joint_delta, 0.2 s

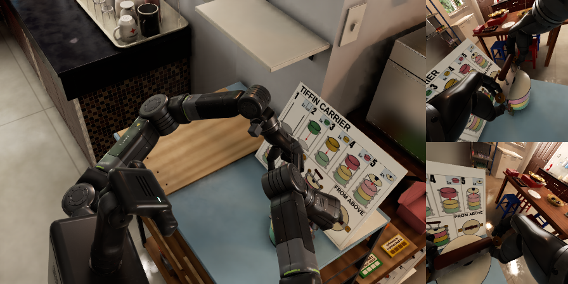R joints 138 22 -95 90 -101 92 -71, 611 -62 197, 18 22 -96, 78 -62 0, 25, tips 14 26 124, 24 64 125, 6 69 126, -10 43 56, -22 42 50. L joints 120 34 -73 80 105 -77 17, 594 82 196, -18 -22 -96, -78 62 1, 26, tips 15 -26 124, 25 -67 126, 5 -65 125, -10 -43 56, -22 -42 51. Torso joints 116. Base. Camera 111 -484 1088, 30 62 -73, 90 -43 1

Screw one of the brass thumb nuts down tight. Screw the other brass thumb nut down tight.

R459587549531524362236507t501498500i500506500m500503499r500497505l500498505 L566529420627360531859507t500502500i499496499m501495500r500502505l500502505 B500500500
